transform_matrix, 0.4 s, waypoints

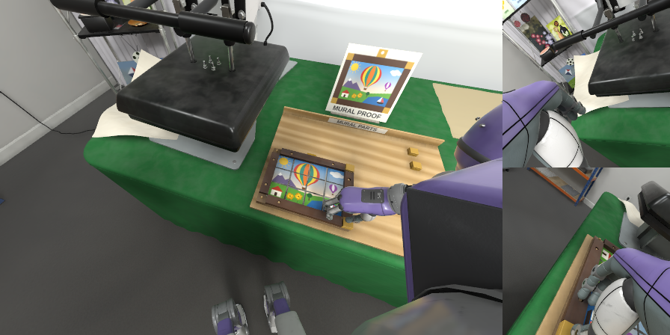R 235 -291 48, 1 2 -100, 60 80 3, 32, tips 14 24 124, 24 71 125, 6 71 125, -10 40 66. L 356 240 407, 0 0 -100, -100 0 0, 96, tips 15 12 123, 21 -106 124, 4 -106 125, -13 -107 122. Base. Head -16 57. Camera 157 -18 520, 53 -15 -84, -28 -96 0
right matrix: -0.803 0.596 0.013 0.235 0.596 0.803 0.022 -0.291 0.002 0.025 -1.000 0.048; gripper: 0.032; thumb: 0.014 0.024 0.124; index: 0.024 0.071 0.125; middle: 0.006 0.071 0.125; ring: -0.010 0.040 0.066
left matrix: -0.001 -1.000 0.000 0.356 -1.000 0.001 0.000 0.240 0.000 0.000 -1.000 0.407; gripper: 0.096; thumb: 0.015 0.012 0.123; index: 0.021 -0.106 0.124; middle: 0.004 -0.106 0.125; ring: -0.013 -0.107 0.122
base: 0.000 0.000 0.000
head: -0.281 0.993

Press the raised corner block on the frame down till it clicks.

right matrix: -0.803 0.595 0.024 0.235 0.596 0.802 0.036 -0.293 0.003 0.043 -0.999 0.055; gripper: 0.043; thumb: 0.016 0.016 0.125; index: 0.024 0.074 0.125; middle: 0.006 0.074 0.125; ring: -0.010 0.040 0.065
left matrix: -0.001 -1.000 0.000 0.357 -1.000 0.001 0.000 0.239 0.000 0.000 -1.000 0.408
